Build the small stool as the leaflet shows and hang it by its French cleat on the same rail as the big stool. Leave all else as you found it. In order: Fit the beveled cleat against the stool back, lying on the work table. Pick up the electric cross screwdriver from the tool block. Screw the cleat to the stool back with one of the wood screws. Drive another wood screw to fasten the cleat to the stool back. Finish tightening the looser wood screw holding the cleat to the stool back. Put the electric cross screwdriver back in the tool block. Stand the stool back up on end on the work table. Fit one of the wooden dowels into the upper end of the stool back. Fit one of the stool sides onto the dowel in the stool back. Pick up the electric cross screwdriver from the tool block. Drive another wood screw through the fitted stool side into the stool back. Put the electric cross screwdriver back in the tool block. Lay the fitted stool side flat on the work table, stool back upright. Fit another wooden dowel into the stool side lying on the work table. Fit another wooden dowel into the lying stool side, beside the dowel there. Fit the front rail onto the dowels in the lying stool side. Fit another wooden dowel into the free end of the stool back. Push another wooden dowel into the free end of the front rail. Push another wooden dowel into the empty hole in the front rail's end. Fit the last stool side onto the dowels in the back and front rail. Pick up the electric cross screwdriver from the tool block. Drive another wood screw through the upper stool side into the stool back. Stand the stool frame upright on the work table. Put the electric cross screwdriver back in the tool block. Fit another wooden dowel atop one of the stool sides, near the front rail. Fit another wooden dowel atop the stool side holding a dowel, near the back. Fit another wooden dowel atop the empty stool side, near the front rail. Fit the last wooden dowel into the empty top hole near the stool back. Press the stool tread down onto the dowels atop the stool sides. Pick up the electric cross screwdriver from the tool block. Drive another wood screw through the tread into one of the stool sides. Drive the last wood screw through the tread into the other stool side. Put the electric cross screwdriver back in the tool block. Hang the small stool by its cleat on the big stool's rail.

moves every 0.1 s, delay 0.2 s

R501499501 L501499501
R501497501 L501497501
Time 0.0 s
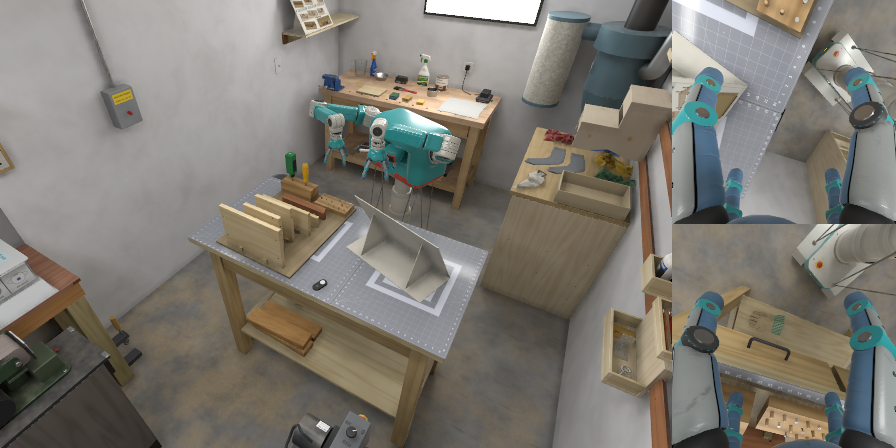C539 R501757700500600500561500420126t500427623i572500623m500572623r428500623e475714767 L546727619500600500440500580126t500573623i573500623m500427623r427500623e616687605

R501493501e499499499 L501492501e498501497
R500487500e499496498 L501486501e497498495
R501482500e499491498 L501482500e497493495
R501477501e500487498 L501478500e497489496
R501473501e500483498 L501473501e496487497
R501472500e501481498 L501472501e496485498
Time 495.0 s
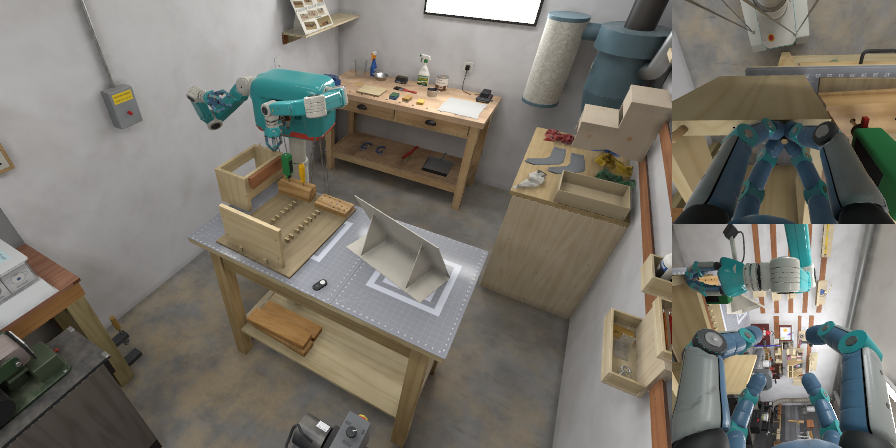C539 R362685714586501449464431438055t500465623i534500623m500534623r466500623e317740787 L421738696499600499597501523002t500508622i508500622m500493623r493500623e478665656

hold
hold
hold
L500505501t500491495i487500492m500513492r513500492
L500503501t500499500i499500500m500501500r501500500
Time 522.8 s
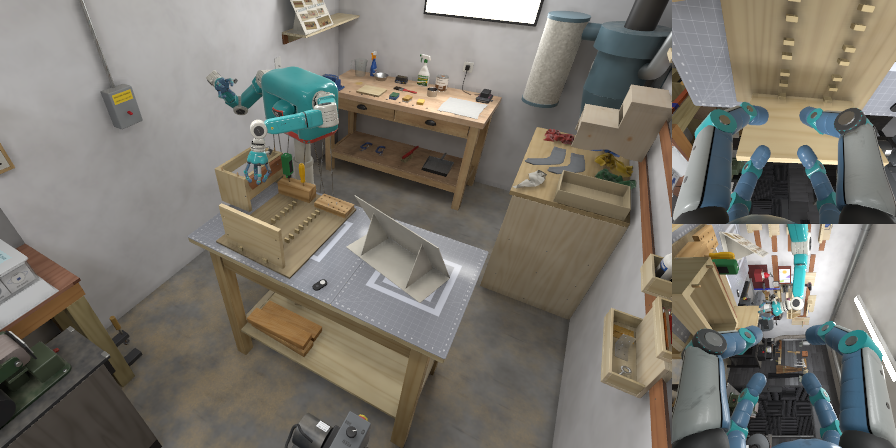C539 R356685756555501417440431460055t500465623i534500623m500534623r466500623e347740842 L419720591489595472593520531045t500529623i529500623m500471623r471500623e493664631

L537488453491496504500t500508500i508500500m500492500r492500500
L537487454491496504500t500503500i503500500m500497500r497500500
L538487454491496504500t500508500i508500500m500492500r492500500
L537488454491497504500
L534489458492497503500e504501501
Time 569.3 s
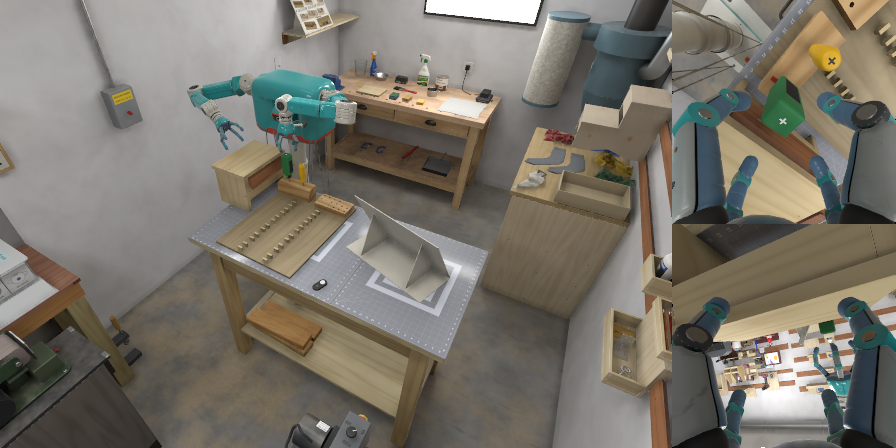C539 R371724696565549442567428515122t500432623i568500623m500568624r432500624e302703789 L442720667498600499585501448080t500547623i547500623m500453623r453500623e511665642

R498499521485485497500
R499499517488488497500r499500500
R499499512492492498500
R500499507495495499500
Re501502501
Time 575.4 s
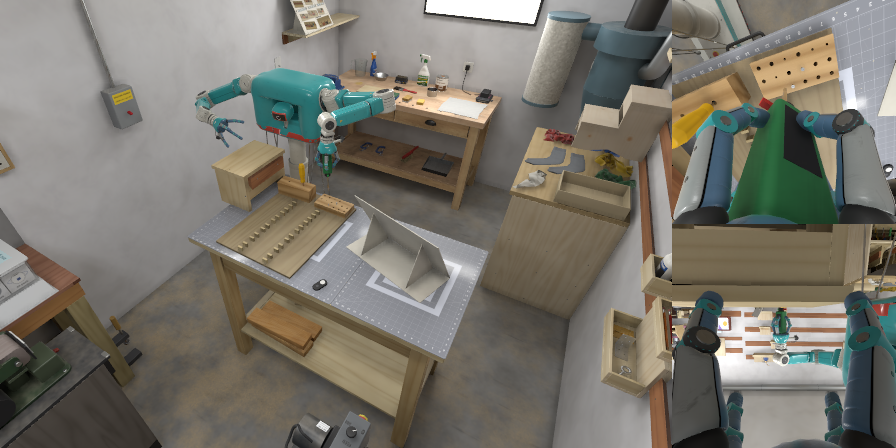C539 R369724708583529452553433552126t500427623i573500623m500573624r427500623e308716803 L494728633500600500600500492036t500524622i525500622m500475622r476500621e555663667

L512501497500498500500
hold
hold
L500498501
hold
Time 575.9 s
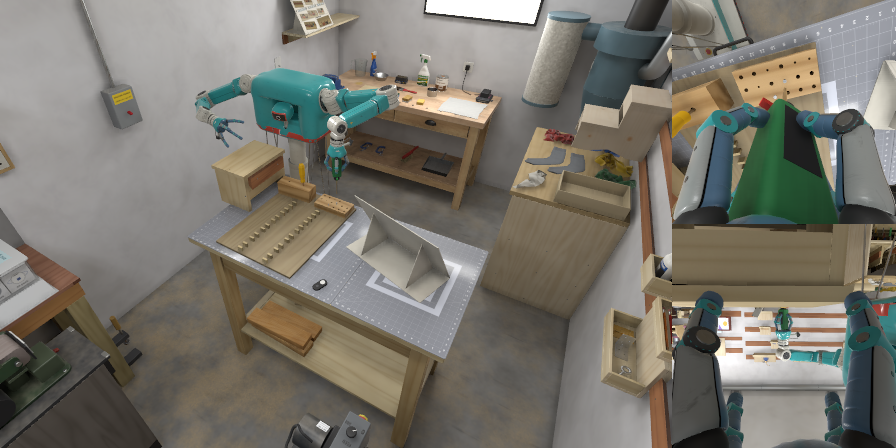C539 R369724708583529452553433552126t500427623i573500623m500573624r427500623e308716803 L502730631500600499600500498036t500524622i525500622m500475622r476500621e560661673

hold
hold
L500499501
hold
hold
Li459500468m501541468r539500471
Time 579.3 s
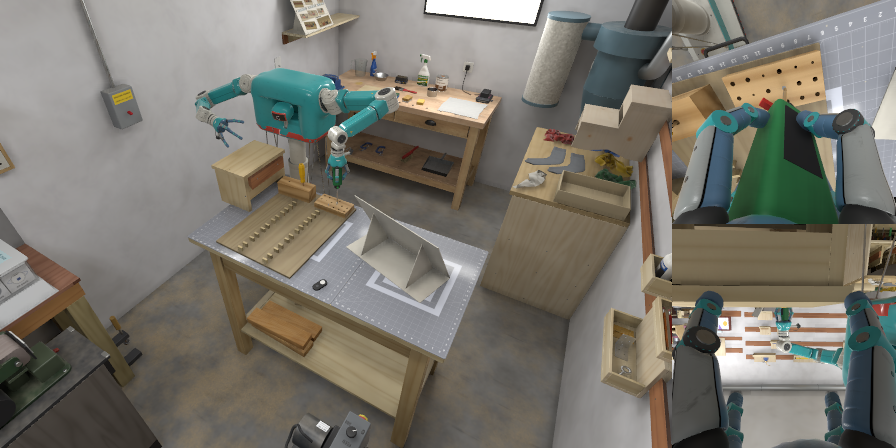C539 R369724708583529452553433552126t500427623i573500623m500573624r427500623e308716803 L503742631500600499600500497036t500524622i525500622m500475622r476500621e559664671

Lm501541468
L502500501m501541468
L502495501m501541468
L501487501m501541468
L499474502m501541468
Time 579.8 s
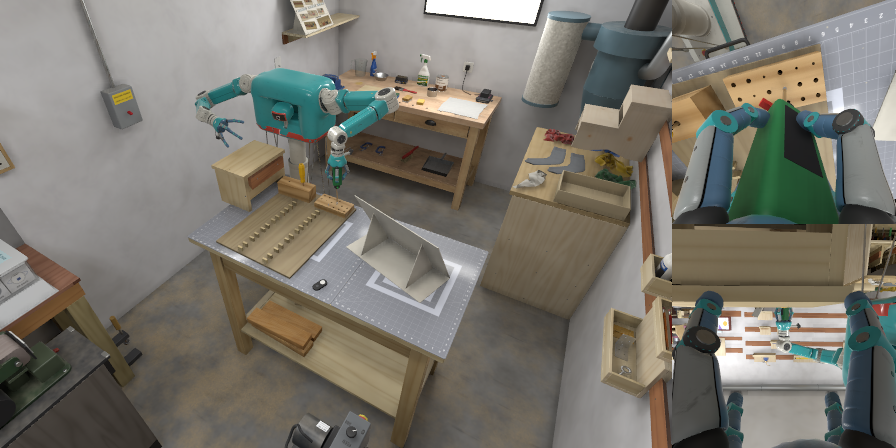C539 R369724708583529452553433552126t500427623i573500623m500573624r427500623e308716803 L503742631500600500600500497036t500524622i525500622m500475622r476500621e559664671

L497464504m501541468
L491459511m502541468
L484459519m502541468
L476461527m502541468
L471463534m502541468
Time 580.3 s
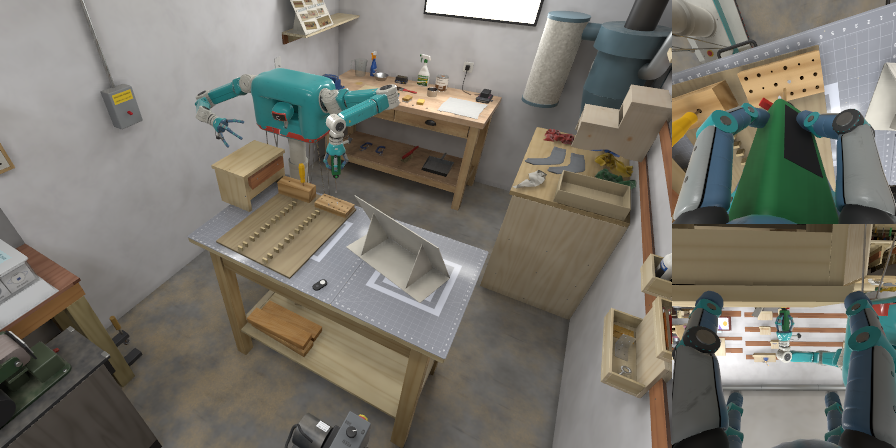C539 R369724708583529452553433552126t500427623i573500623m500573624r427500623e308716803 L500727634501600500600499498036t500524622i525500622m500475622r476500621e560661673

L469464537m502541468
L468463538501500500500m502541468
L468463538m502541468
L468464537m502541468
L467465537m502541468e467489474
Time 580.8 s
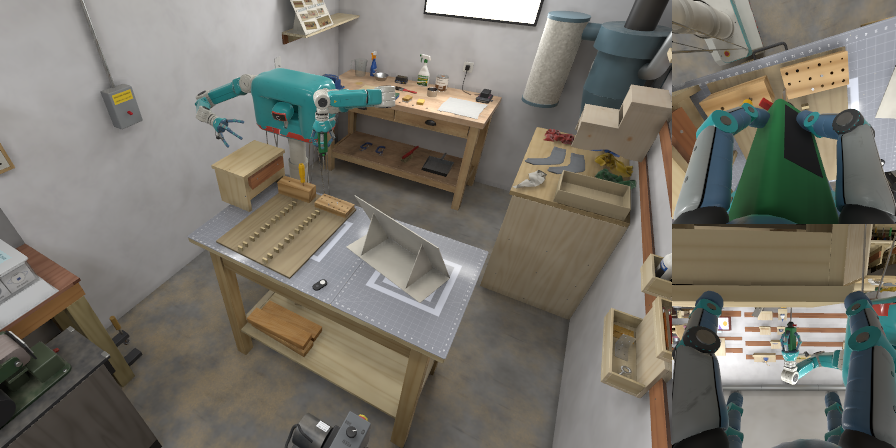C539 R369724708583529452553433552126t500427623i573500623m500573624r427500623e308716803 L484707652501600500600499498036t500524622i525500622m500475622r476500621e556659669

L466465537501501500500m502541468e460484474
L464469536t500470481m502541468e453483474
L462473535501500500500m502541468e447482477
L458479533m502541468e442481481
L454485530m502541469e438482486
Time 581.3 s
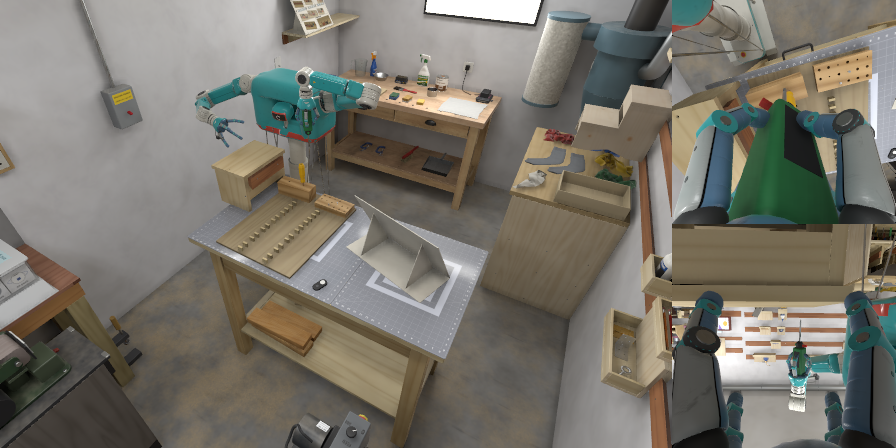C539 R369724708583529452553433552126t500427623i573500623m500573624r427500623e308716803 L466690671501600500600499497036t500524622i525500622m500475622r476500621e536653655

L451491528501500500500m502541469e436483492
L449494527m502541469e435485498
L447497527500500500500m502541468e436488503
L447498526m502541468e438490509
L447498526m502541469e441492514
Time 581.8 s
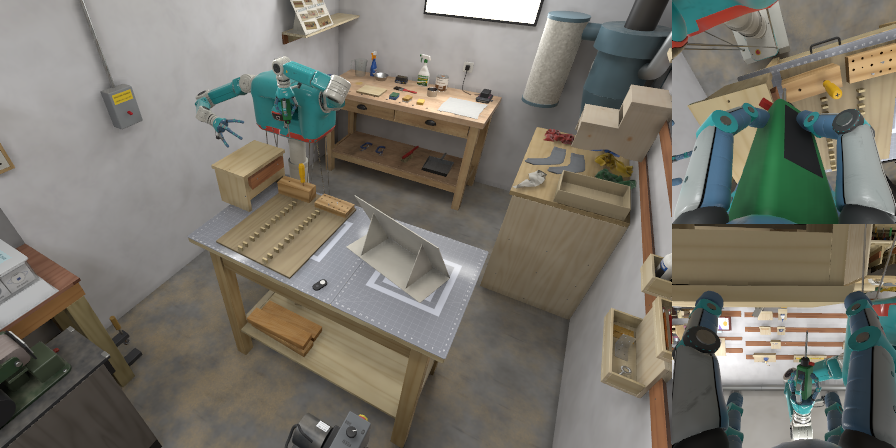C539 R369724708583529452553433552126t500427623i573500623m500573624r427500623e308716804 L439685687502600501600498497036t500524622i525500622m500475622r476500621e503643648

L447498525m502541469e444494518
L455503522m502541469e453498517
L465507517m502541469e465501514
L480505510m502541469
Lm502541469
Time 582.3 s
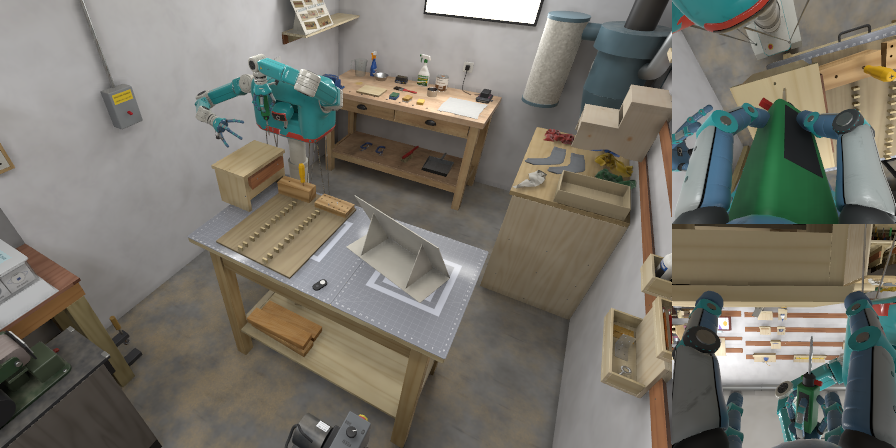C539 R369724708583529452553433552126t500427623i573500623m500573624r427500623e308716803 L412687699503600500600497497036t500524622i525500622m500475622r476500621e471640656

L501497500500500500500m502541469
Lm502541469
Lm502541469
L500499501m502541469
L501503501m502541469
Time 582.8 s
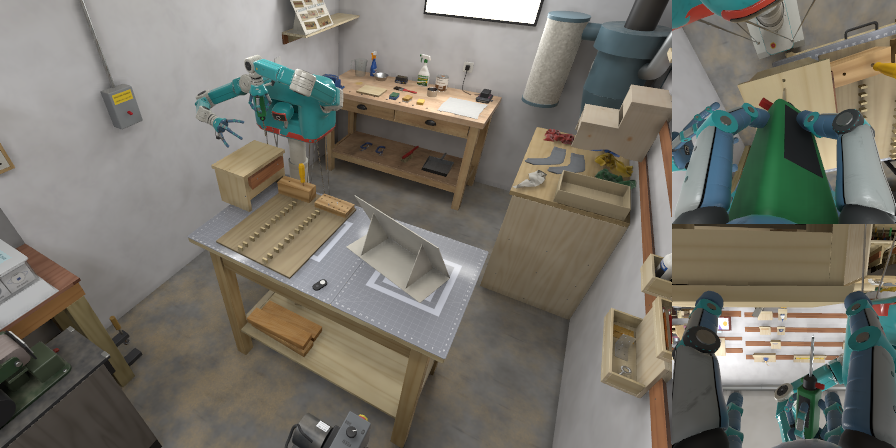C539 R369724708583529452553433552126t500427623i573500623m500573624r427500623e308716803 L409688701503600500600497497036t500524622i525500622m500475622r476500621e466640658

L503507502m502541469
L503511503501500501500m502541469
L503513504m502541469
L502512502m502541468
L501510501m502541468
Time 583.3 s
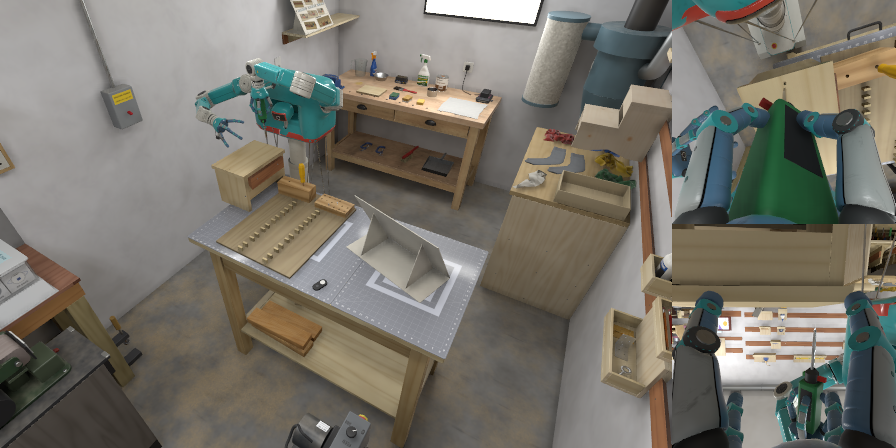C539 R369724708583529452553433552126t500427623i573500623m500573624r427500623e308716803 L410692701502600501600498497036t500524622i525500622m500475622r476500621e466642657

L501508501m502541468
L501506501m502541469
L501503501m502541469
Lm502541468
Lm502541468
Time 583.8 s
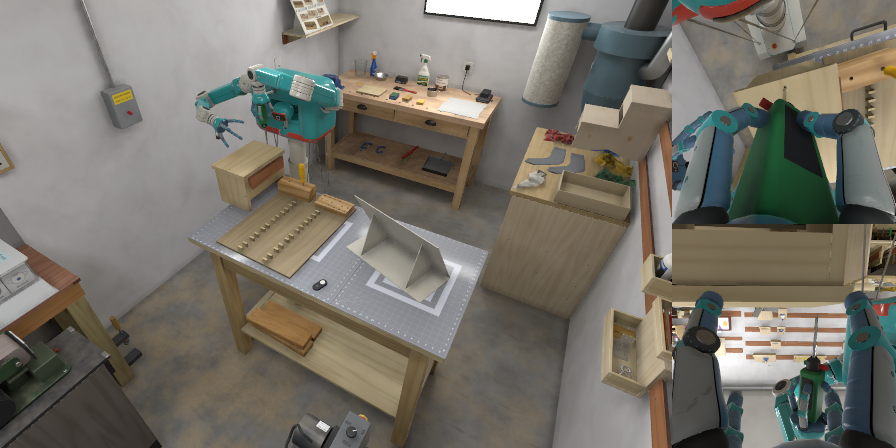C539 R369724708583529452553433552126t500427623i573500623m500573624r427500623e308716803 L410698702502600501600498497036t500524622i525500622m500475622r476500621e465645655

Lm502541468
Lm502541468
L500500501m502541468
L500503501m502541468r539500472
L501505501m502541468
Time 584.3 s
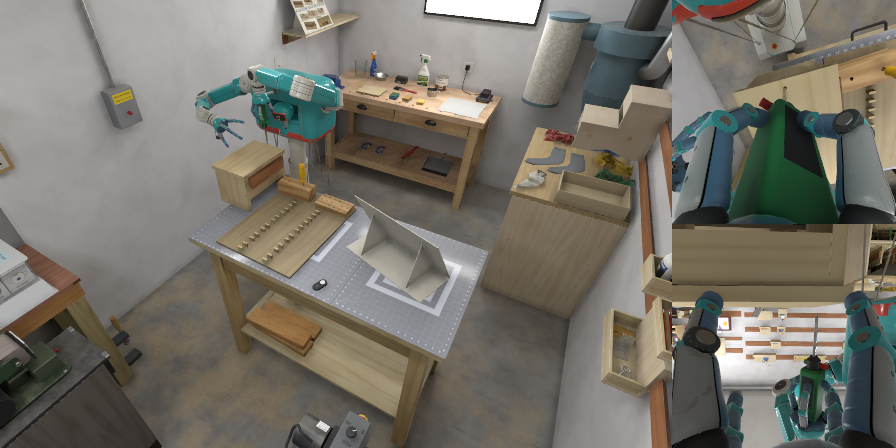C539 R369724708583529452553433552126t500427623i573500623m500573624r427500623e308716803 L410698702502600501600498497036t500524622i525500622m500475622r476500621e465645655

L501505501m502541468
L501505501m502541468
L501505501m502541468
L501504501m502541468
L501505501m502541469
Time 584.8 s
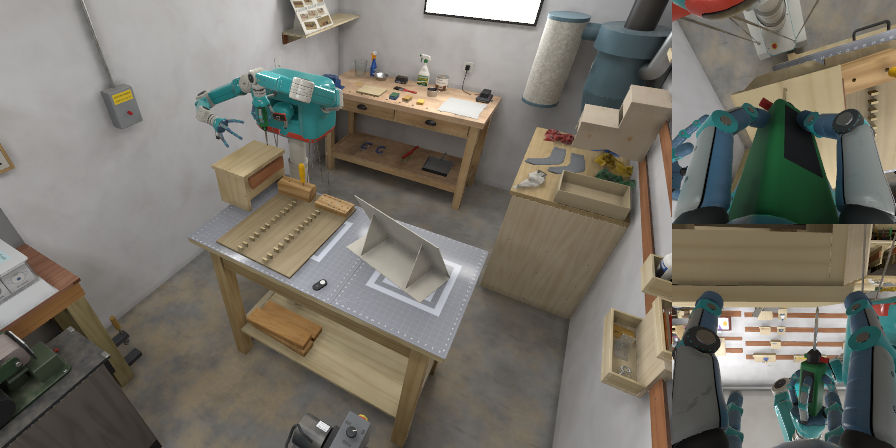C539 R369724708583529452553433552126t500427623i573500623m500573624r427500623e308716803 L410702702502600501600498497036t500524622i525500622m500475621r476500621e465646655

L500507500m502541469
L501508500i459500468m502541469
L501509500t500470480i459500469r539500469
hold
L501508501500500499500
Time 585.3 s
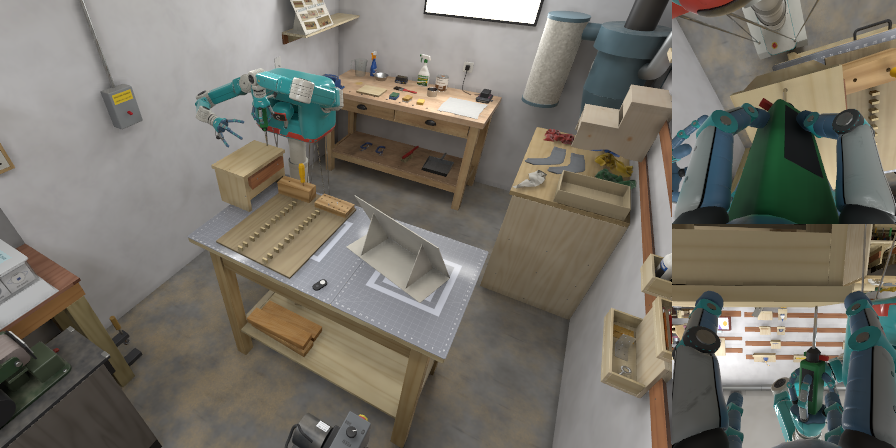C539 R369724708583529452553433552126t500427623i573500623m500573624r427500623e308716803 L410703702501600501600499497036t500524622i525500621m500475621r476500621e464647655

hold
L502509500
L502507500
L502509501
hold
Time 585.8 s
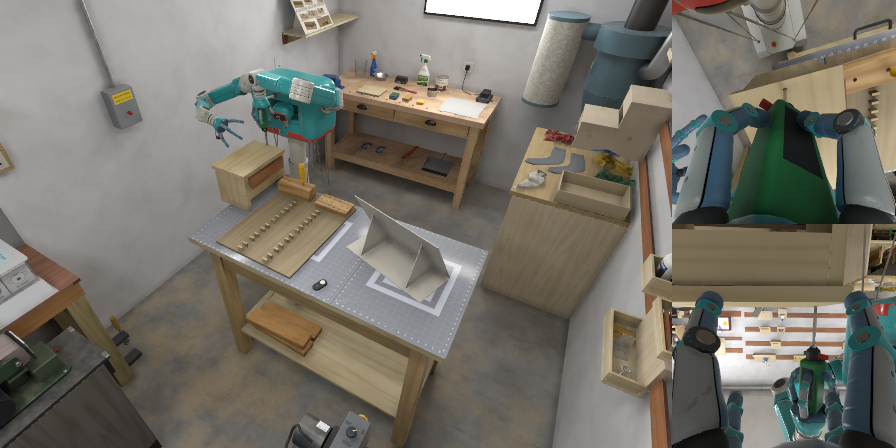C539 R369724708583529452553433552126t500427623i573500623m500573624r427500623e308716803 L410703702501600500600499498036t500524621i525500621m500475621r476500621e464647655

hold
L501509500
L501509500
hold
hold
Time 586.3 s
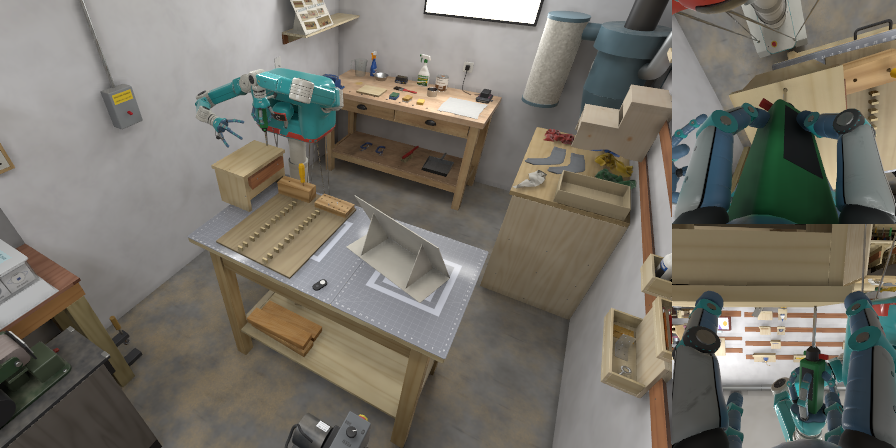C539 R369724708583529452553433552126t500427623i573500623m500573624r427500623e308716803 L410704702501600500600499498036t500524621i525500621m500475621r476500621e464647655

hold
hold
hold
hold
hold
